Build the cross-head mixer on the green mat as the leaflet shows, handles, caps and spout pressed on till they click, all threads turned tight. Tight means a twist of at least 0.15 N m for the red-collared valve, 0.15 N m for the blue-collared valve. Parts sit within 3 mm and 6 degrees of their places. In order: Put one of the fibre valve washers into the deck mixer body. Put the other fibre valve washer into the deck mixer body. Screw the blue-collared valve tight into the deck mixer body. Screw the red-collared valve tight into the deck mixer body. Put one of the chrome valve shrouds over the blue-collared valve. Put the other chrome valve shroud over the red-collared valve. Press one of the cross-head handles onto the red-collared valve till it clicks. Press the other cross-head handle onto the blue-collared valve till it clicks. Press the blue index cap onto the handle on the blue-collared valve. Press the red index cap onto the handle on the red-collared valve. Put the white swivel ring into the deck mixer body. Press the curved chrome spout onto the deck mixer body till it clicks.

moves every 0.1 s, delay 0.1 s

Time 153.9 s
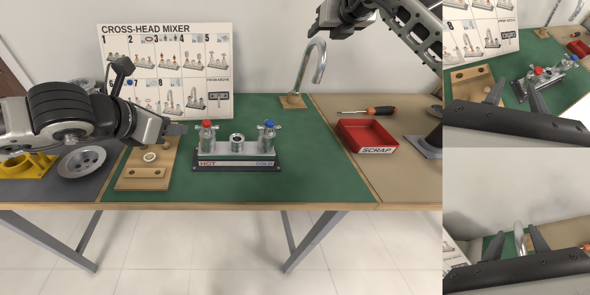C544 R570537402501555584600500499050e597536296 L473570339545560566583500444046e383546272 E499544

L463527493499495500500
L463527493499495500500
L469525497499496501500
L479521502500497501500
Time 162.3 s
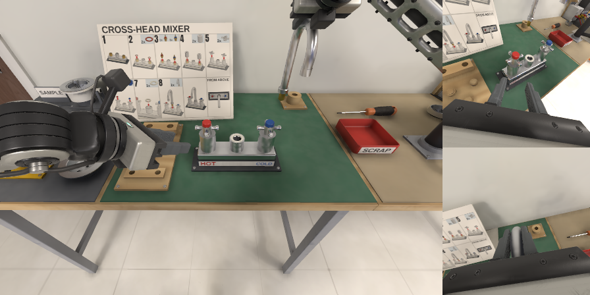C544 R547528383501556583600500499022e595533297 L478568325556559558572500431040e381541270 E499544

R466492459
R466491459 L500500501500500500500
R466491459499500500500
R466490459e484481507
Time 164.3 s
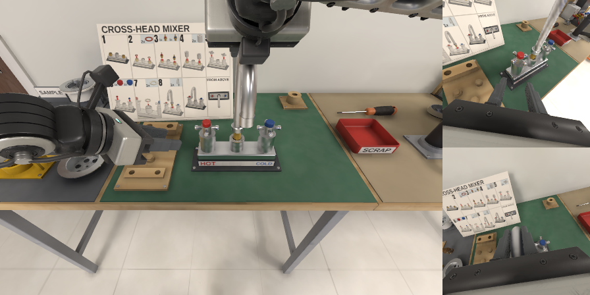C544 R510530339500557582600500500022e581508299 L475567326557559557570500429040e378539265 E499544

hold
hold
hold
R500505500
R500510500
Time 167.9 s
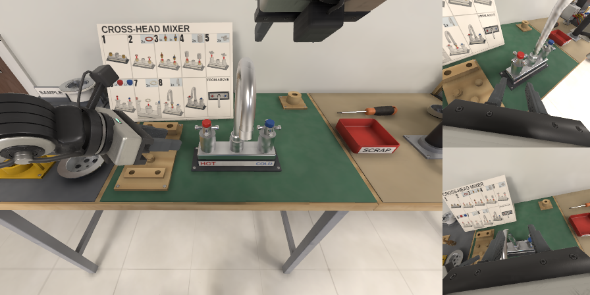C544 R527520333493558581600500508050e601504286 L475567326557559557570500429040e378539265 E499544

R543505511500493500500
R543506510499494500500
R536506509499495499500
R525504508500496499500
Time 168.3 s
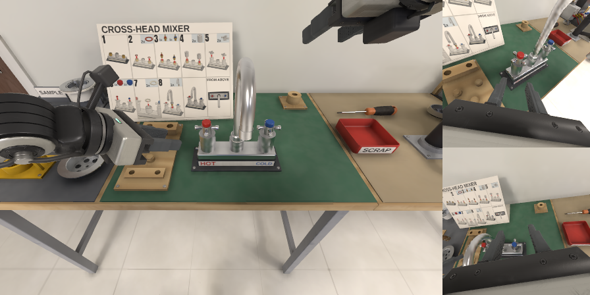C544 R545523337485559579598500518050e617516273 L475567326557559557570500429040e378539265 E499544

R513502505500497500500
hold
hold
hold
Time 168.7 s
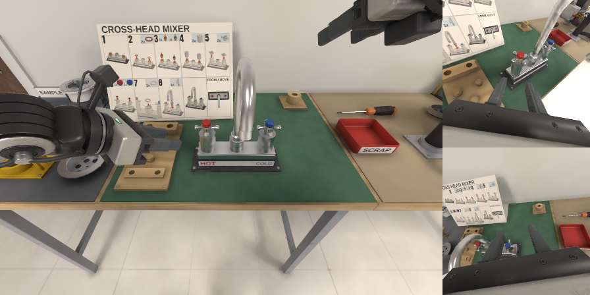C544 R548523338483559579598500521050e620518270 L475567326557559557570500429040e378539265 E499544

hold
hold
hold
hold
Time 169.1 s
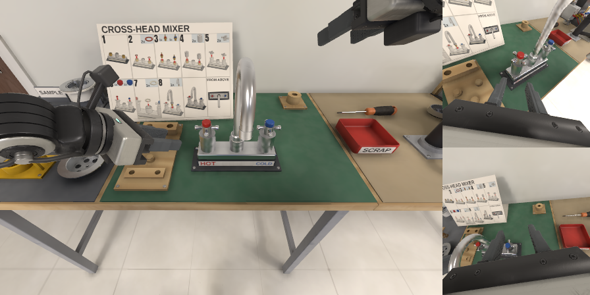C544 R548523338483559579598500521050e619518270 L475567326557559557570500429040e378539265 E499544

hold
hold
hold
hold
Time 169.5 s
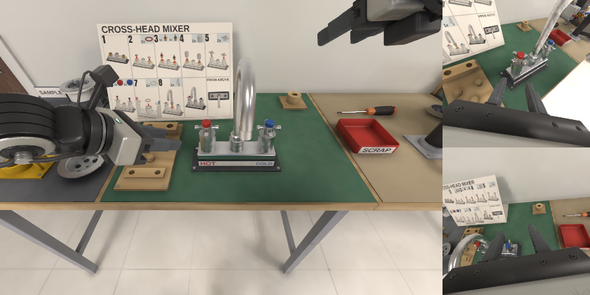C544 R548523338483559579598500521050e619518270 L475567326557559557570500429040e378539265 E499544

done
